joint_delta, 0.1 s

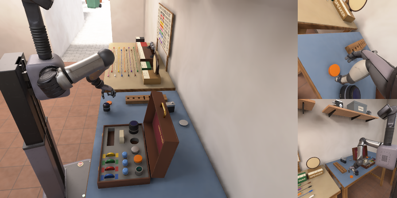R joints 110 -11 53 114 58 69 -44, 358 131 61, 0 0 -100, 100 2 0, 55, tips 12 5 105, 20 73 105, 6 73 105, -8 34 55. Torso joints 831. Base. Camera 194 -1010 803, 32 77 -56, 93 -36 4

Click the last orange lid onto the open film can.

R493496494495494499505500t500500500i500500500m500500500r500500500 B500500500
